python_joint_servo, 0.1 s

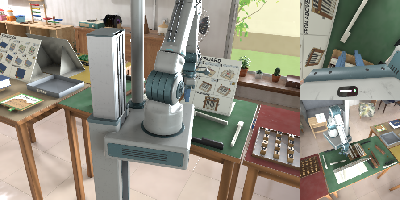R joints -75 28 6 127 -6 25 73, 125 383 881, -1 -1 -100, 23 -97 1, 28. Torso joints 540. Base. Camera 173 -821 1431, -18 89 -43, 98 21 2
arm.servo_j([-1.310, 0.495, 0.104, 2.222, -0.104, 0.444, 1.266])
arm.gripper.move(0.028)
torso.move(0.540)
base.move(0.000, 0.000, 0.000)

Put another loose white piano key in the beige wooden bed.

arm.servo_j([-1.305, 0.533, 0.001, 2.173, 0.003, 0.444, 1.466])
